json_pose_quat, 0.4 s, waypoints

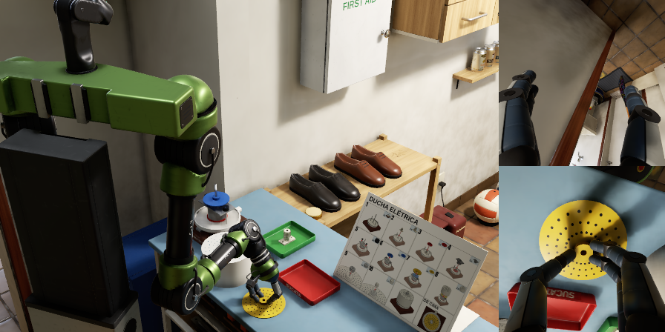R 311 -326 879, 1 1 -100, 20 98 2, 18, tips 0 -17 144, 12 20 146, -12 17 146. L 532 686 1112, 33 34 -88, -94 6 -33, 126, tips 0 75 145, 12 -74 147, -12 -74 147. Base. Camera -994 -765 2129, 82 30 -49, 34 -94 -2
{"right": {"position": [0.311, -0.326, 0.879], "rotation": [0.002, 0.099, 0.995, 0.008], "gripper": 0.018, "thumb": [0.000, -0.017, 0.144], "index": [0.012, 0.020, 0.146], "middle": [-0.012, 0.017, 0.146]}, "left": {"position": [0.532, 0.686, 1.112], "rotation": [0.247, -0.685, 0.686, 0.004], "gripper": 0.126, "thumb": [0.000, 0.075, 0.145], "index": [0.012, -0.074, 0.147], "middle": [-0.012, -0.074, 0.147]}, "base": [0.000, 0.000, 0.000]}

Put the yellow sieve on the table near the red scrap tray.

{"right": {"position": [0.311, -0.326, 0.877], "gripper": 0.032, "thumb": [0.000, -0.024, 0.145], "index": [0.012, 0.026, 0.146], "middle": [-0.012, 0.024, 0.146]}}
